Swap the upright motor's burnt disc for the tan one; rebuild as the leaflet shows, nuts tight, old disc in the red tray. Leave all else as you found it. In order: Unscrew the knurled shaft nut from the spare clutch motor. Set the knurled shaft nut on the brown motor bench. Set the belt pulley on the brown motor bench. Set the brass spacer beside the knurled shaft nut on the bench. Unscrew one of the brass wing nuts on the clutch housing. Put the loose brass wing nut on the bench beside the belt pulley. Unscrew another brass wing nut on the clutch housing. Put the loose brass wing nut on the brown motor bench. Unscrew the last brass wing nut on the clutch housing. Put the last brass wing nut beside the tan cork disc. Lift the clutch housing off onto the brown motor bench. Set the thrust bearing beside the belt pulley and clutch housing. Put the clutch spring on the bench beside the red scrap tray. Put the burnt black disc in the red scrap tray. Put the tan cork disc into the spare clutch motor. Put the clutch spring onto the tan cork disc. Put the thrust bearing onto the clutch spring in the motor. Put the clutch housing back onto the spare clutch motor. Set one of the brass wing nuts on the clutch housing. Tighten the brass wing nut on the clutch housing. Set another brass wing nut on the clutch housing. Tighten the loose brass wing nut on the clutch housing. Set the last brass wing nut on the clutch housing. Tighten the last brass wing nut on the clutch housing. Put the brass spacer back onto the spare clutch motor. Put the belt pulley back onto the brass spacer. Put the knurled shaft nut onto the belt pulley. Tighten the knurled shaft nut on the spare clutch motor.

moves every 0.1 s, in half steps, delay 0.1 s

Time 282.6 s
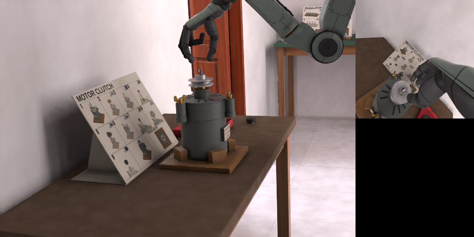C514 R514551651500600500400500510037t519528649i531585650m508584650r487549580e610549650

R537544576500512500500
R538550583500514498500t501499500i500501500m500501500
R540550583500514498500
R540550583500514500500t500498500m500501500
R540550583502514500500t500499500
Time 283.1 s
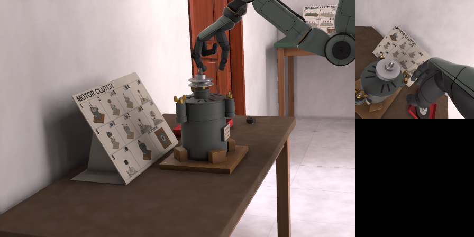C514 R525564673501600499402501522040t520527649i531585650m508586650r487549580e624553653

R540550581502514500500t500499500i500501500m500501500
R540552583502514500500
R540552583502514500500t500499500i500502500m500501500
R540552583502514500500i500501500
R538550583502514500500t500498500i500501500m500501500
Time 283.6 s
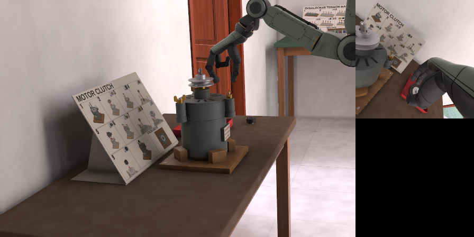C514 R537579698500600499407500536043t519526649i531587650m508587650r487549580e636554652

R540550583502514498500t500499500
R540550583502514498500t500499500i500501500m500501500
R540550583502514500500
R538550583502514500500t500499500i500501500m500501500
R538550585502514498500
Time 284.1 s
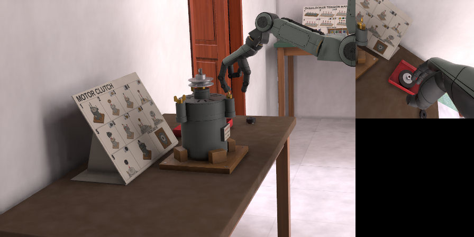C514 R549593721500600499412501548045t519524649i531588650m508588650r487549580e637554652

R538548585504514499500t500498500i500501500m500501500
R540550583504514501500t500499500
R540550583502514500500t500498500i500501500m500502500
R538548583502514500500t500499500m500501500
R533552574502514498500t500499500i500501500m500501500
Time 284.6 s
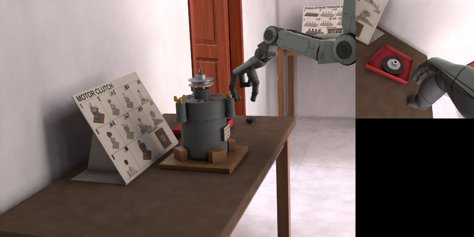C514 R559606742500600499418500558048t519523649i531590650m508590650r487549580e635554657

R527554561502510498500
R517548537502506498500
R506538515
R500522502
hold
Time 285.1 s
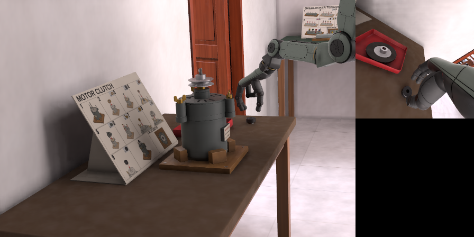C514 R565619753501600499422501563049t519522649i531590650m509590650r487549580e633553663

R498498500502500500500
hold
R500500500
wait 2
R500514500
R502528500
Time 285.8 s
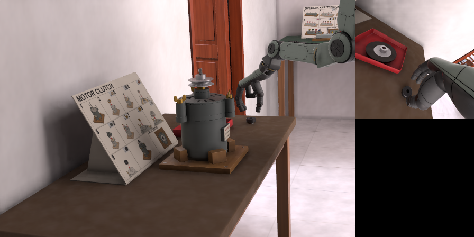C514 R564619753500600500422500563049t519522649i531590650m509590650r487549580e633553663

R502538502
R500540502
R500536500
R500526500
R500512500
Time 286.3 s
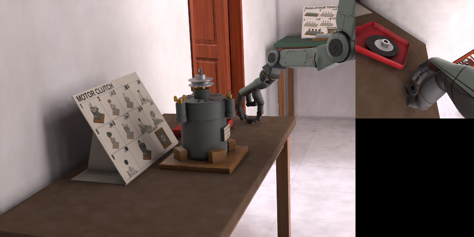C514 R565629753501600500422501563049t519522649i531590650m509590650r487549580e632553665

hold
R500500498
Rt500504500i500495500m500496500
Rt500506500i500494500m500494500
Ri500494500m500494500
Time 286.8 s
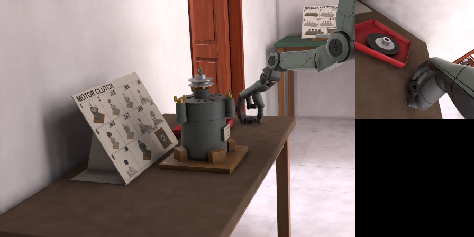C514 R565630753501600500422500563047t519523649i531589650m508590650r487549580e632553665

Rt500505500i500493500m500494500
Rt500504500i500493500m500494500
Rt500504500i500493500m500494500
Rt500501499i499498499m500499499
Rt501513497i499494498m499495498r500500498
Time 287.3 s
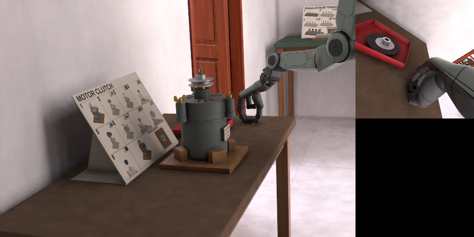C514 R565630753500600500422500563032t519529649i531579651m509580651r487549580e632553665

Rt503526493i498489497m499490496r500500496
Rt504533489i498484495m499486494
Rt503531490m500485494r500500496
Rt503531490i498482494m500484494r500500497
Rr500500497
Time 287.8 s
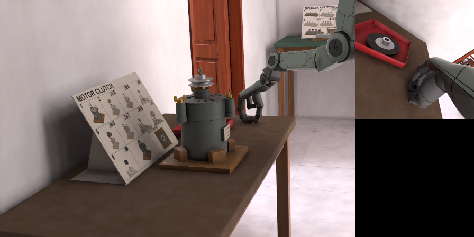C514 R565630753501600500422500563029t519532648i531579650m508580650r487549575e632553665

Ri497483495r500501497
hold
R500488500t505531490i497484495r500501497
R500470500
R494450487500496500500r500501497
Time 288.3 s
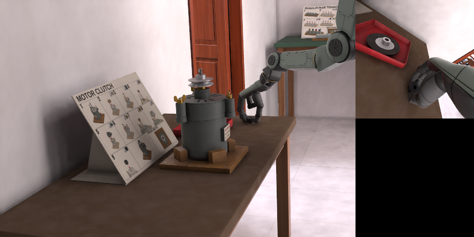C514 R565629753500600500422500563029t518531648i531578650m509580650r487550571e632553665

R485436467500488500500
R476432448500478500500
R467436434498472500500
R464438428498470500500
R465442426498470500500t506532490r500501499
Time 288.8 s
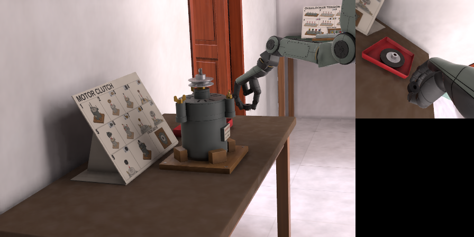C514 R559613743500600501414500551029t518531648i532578650m509580650r487551568e635554659

R463440426498470500500
R463440424498470500500
R465440424496468499500
R465440426496468499500
R463440426498470502500
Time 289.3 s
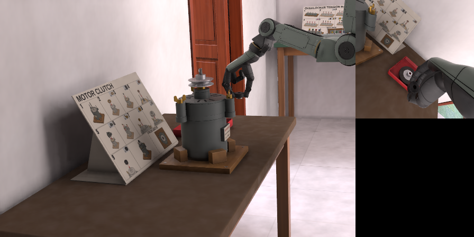C514 R550596722501600501403501525029t519531649i532578650m509580650r487552567e636554655

R463440426498470502500
R463440426498468500500
R463440426498468500500
R463440426496470499500
R463438426496470499500
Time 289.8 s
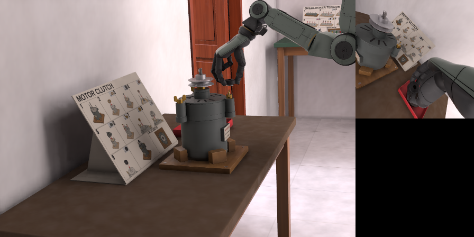C514 R539579702500600501400500496029t519531649i532578650m509580650r487552567e631553657

R463438426498470500500
R463440424498468500500
R463440424498468500500
R463438426498470500500
R461442423498470500500
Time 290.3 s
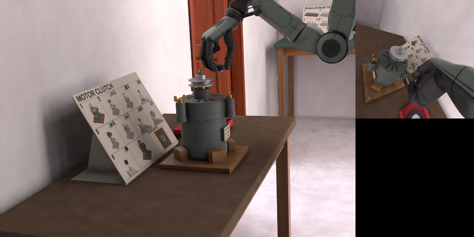C514 R529563681500600501406501467029t519531649i532578650m509580650r487552567e620551660

R460450419498468500500
R458458415498468500500
R459466413496470499500
R460480419496472501500
R466494430498476502500
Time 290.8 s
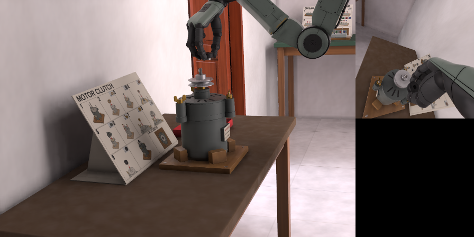C514 R517549656501600501421501439029t519531649i532578650m509580650r487552567e601545660

R477510450498484500500
R488524474498492500500
R495524491
R500512500500498502500t506532489
hold
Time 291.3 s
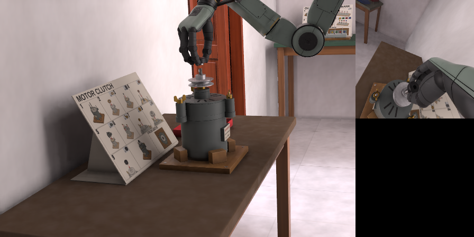C514 R513553647501600500428501431029t519531649i532578650m509580650r487552567e599545657

R500500500
hold
hold
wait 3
R500502500
R502504500
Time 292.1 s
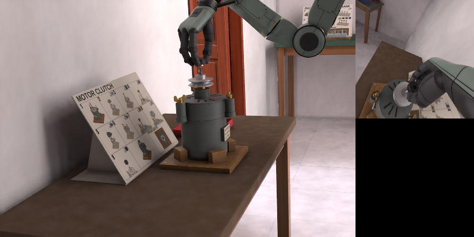C514 R513553647500600500428500431029t520531649i532578650m509579650r487552567e600545657

R502508500
R500510500
R500512500
R500512500
R500510500
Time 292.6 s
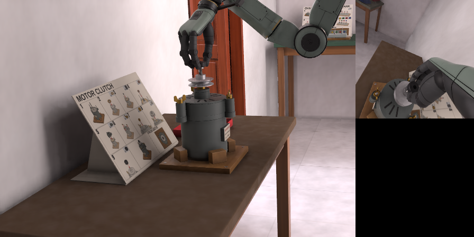C514 R513556647500600500428500431029t520531649i532578650m509579650r487552567e601546657

R500510500
R502510500
R502510500
hold
hold
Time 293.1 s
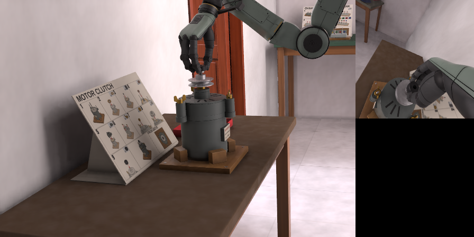C514 R513559647500600500428500431029t520531649i532578650m509579650r487552567e603546657

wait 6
R500500498t502518495i498491497m499492497
Rt500502500i500499500m500499500
Rt500499500i500501500m500501500
R500500500
Rt501500500i500501500m500501500
Ri500501500m500501500
Rt501497500i500505500m500504500
Rt500493500i499509500m500508500r500498505
Rt500491500i499510500m500510500r500496508
Rt499495500m500506500r500498509
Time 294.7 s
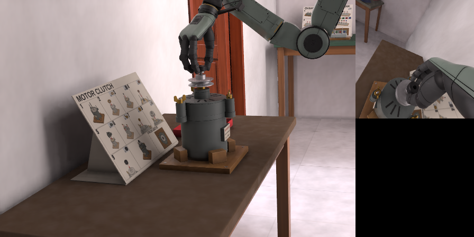C514 R513559647500600500428500431041t520525649i532585650m509586650r487551568e603546657

Rr500499507
hold
Rr500500502
Rr500500501
Rr500500501
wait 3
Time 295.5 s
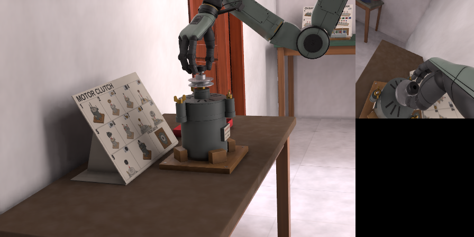C514 R513559647500600500428500431053t519520649i531592650m509591650r487548580e603546657

R496500499
R477504503
R462506500
R482504487
R512500472
R520500463t501504500
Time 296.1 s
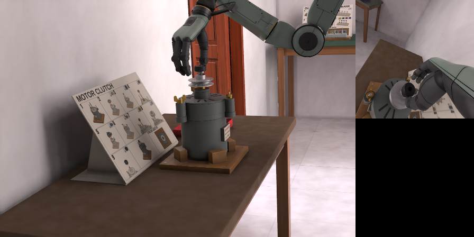C514 R508560645501600500428501431057t516516649i531592650m509591650r487548580e600545656

R511500457t505507500
R494500459t507512500
R477500466t504516499
R465502480t500518499
R460502496t495517498
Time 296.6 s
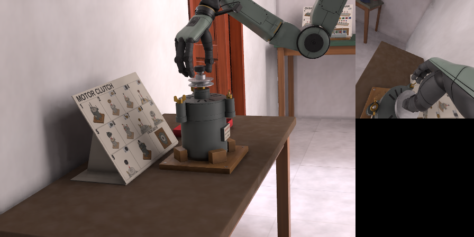C514 R509559637501600500428501431060t526513649i531592650m509591650r487548580e600546653

R465500515t492511499
R475500531498500502500t491503499
R488500539t491497500
R504502539t492491501
R520504531t495487502
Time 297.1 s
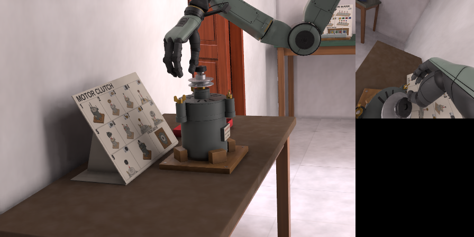C514 R502559640500600500428500431037t520536646i531592650m509591650r487548580e595543655

R531504523t498483502
R539504508t503483502
R542502492t506484502
R532500476t510491502
R519502466t512497501
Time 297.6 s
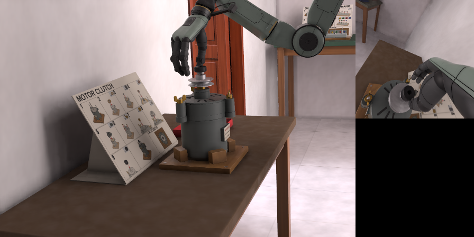C514 R508559645500600500428500431056t509516648i531592650m509591650r487548580e600545656

R502502462t512504501
R487502466t509509500
R473500476t505513500
R465500489t499515500
R465500507t496515499
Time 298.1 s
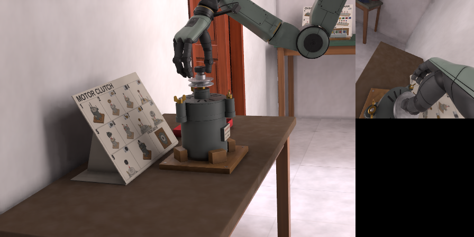C514 R508560636501600500428500431063t529510649i531592650m509591650r487548580e600545653

R468500522t494510499
R481500534t492505499
R494500540t489498500
R512502538t487492501
R527504534t489486502
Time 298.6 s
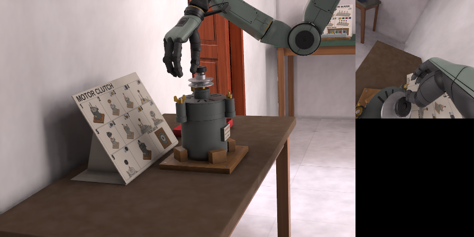C514 R501559641500600500427500431037t523536646i531592650m509591650r487548580e595543656

R538506518t494482503
R542504500t501481503
R537504483t505485502
R527504470t509491501
R510502463t512498501
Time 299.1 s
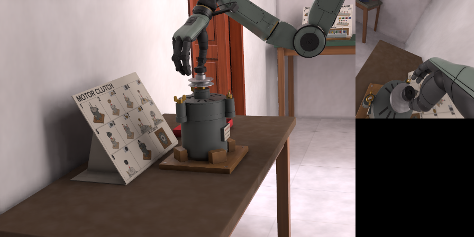C514 R510559643500600500428500431061t509512648i531592650m509591650r487548580e601546655

R495502463t513506501
R480502471t510512501
R468500481t505517500
R464500497t499519500
R464500513t496518499
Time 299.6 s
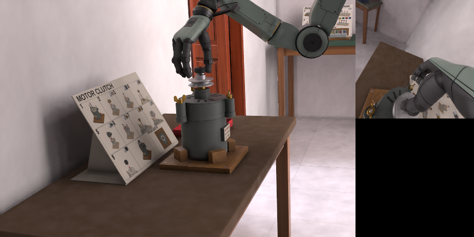C514 R507559636501600500428500431060t530513649i531592650m509591650r487548580e598544653

R471502530t490511499
R486502540t488503499
R504502541t488496500
R521504537t489489501
R533506523t492484502
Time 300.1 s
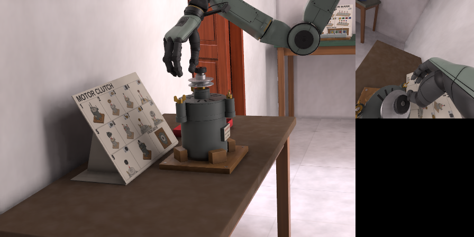C514 R502559642500600500428500431035t522537646i531592650m509591650r487548580e595543656

R541506508t497479503
R545506495t502475504
R548506491t504471505
R547508509t509467505
R542510529t520483507i500497500m500498500
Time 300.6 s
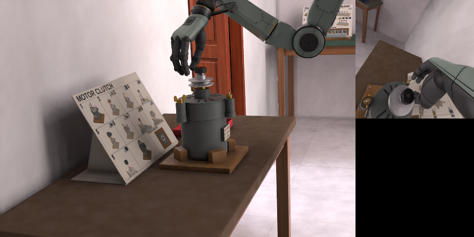C514 R507559643499600500428499430033t500539643i531592650m509591650r487548580e600545656

R535512525t521493506i500494500m500494500
Rt511503501i500494500
Ri500494500m500494500
Ri500494500m500494500
Ri500494500m500494500
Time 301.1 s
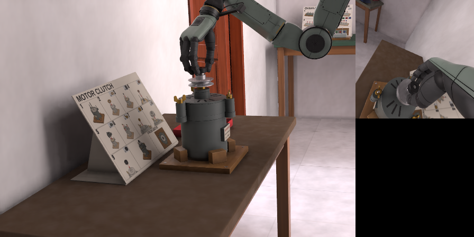C514 R513560647500600499428499431041t519525649i531585650m509585650r487548580e604547657

Ri500494500m500494500
Ri500494500m500494500
Rt501503499i500498499m499499499
Rt501511498i499494498m499495497r500500499
Rt502522495i498489496m499490495r500500497
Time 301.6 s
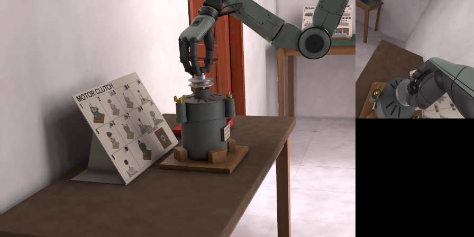C514 R513560647500600499428500431035t519525649i531579651m508579651r487548580e604547657

Rt503532491i498484495m499485494r500500496
Rt503532490i498483494m499485494r500500496
R502498500t503532490i497481494m500483494r500500497
Rr500500497
Rr500501497
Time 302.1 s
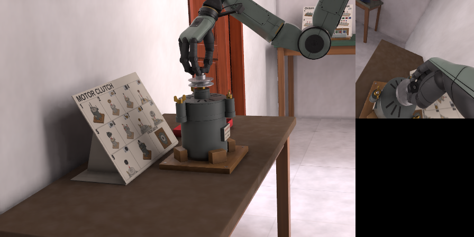C514 R513561647500600500428500431029t520530648i531578650m508578650r487548574e604547657

Rr500501497
Rr500501497
hold
R502498500500504500500r500501497
R502498500500532500500
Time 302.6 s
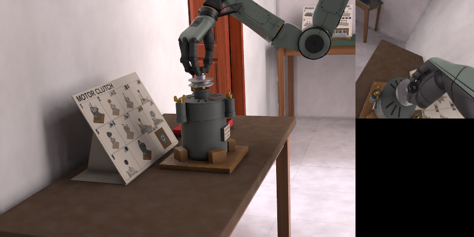C514 R513560647500600500428500431029t520530648i531577650m508578650r487550570e604547657

R502500500500560500500
R502498502502572500500i497483494r500501499
R499498504502574500500
R499498506500576500500t514531490i497486495m498481492
R501498508500574500500t520531491
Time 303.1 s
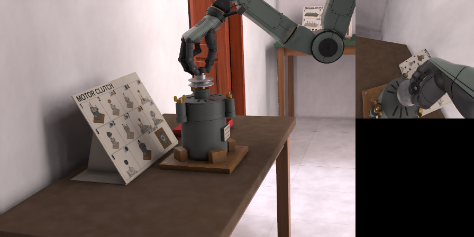C514 R513561646500600499403500475026t507531647i531573649m509579650r487551567e613550652

R501500504500488500500t524531491m497479491
hold
R499500508500480500500t527532490
hold
R499500504
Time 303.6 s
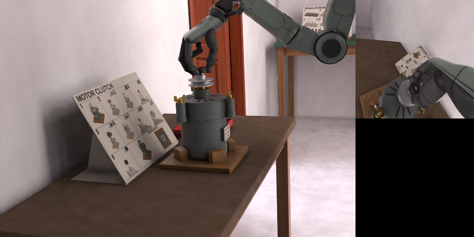C514 R513561646500600498402500481026t509531647i531573649m508580650r487551567e613550651

R500500500500500500500t524532489i497487495
hold
Rt525533489
hold
Rt520529492i497488496m499482493
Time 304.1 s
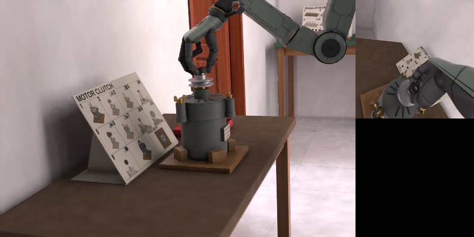C514 R513561646500600499402500479026t511531647i531573649m507580650r487551567e613550651

Rt509512498i499495498m500492497
Rt500500499i500501500m501500500
Rt501500500m500501500
Rt501500500i500501500
Rt502500500i500501500m499501500
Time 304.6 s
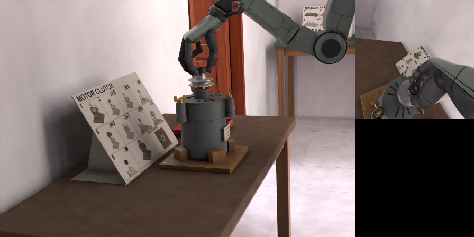C514 R513561646500600499402500480030t509529647i532575649m508581651r487551567e613550651

R500500500t502499500i500503500m500502500
Rt504495500i500508500m500505499r500499502
Rt507492501i500514500m500508499r500499506
Rt507495501i499510500m500505499r500499506
Rt505499501m501502500r500499507
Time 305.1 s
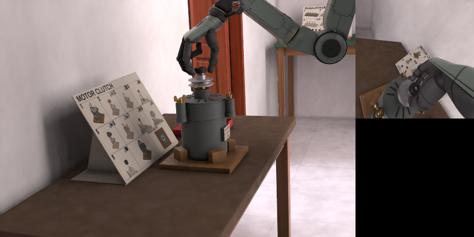C514 R513561645500600499402500481048t516522648i532588649m507589650r487550572e613550651

Rr500499506
Rt501500500i500501500m500501500r500499505
R500484502500504500500t501500500m500501500r500499503
R500466502t501499500i500502500m500502500
R501446504500502500500t501497500i500503500m500503500
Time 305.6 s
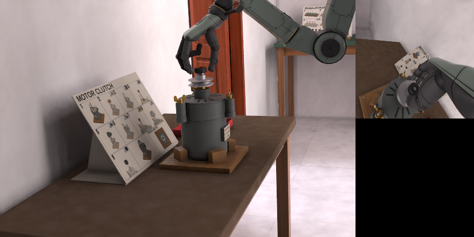C514 R513557646500600499401500483049t519522648i531590649m508590650r487548579e612550651

R502432510500504500500t500498500i500502500m500501500
R505440535500510498500t500496500i500504500m500504500
R509460562500518498500t500499500i500501500m500501500
R512480581500522500500t500496500i500504500m500504500
R515490591502526500500t500499500i500501500m500501500
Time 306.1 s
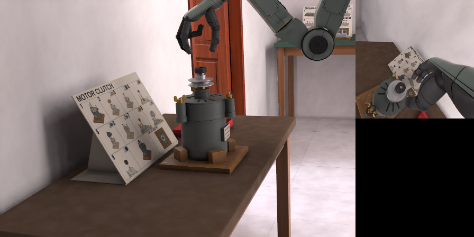C514 R515544658500600499400500495056t519519648i531594649m508594650r487548579e605547655

R518494596502528498500t500496500i500504500m500504500
R516494593502528498500t500499500i500501500m500501500
R513494587502526498500t500496500i500504500m500504500
R512496579502522498500t500499500i500501500m500501500
R511498562502518500500t500496500i500504500m500503500
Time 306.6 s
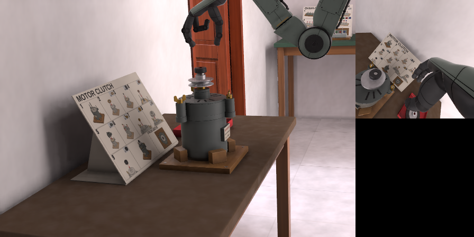C514 R519542681500600499402500518064t519515648i531598649m508598650r487548579e606547660

R508498542502514500500
R505498521m500502500
hold
hold
hold
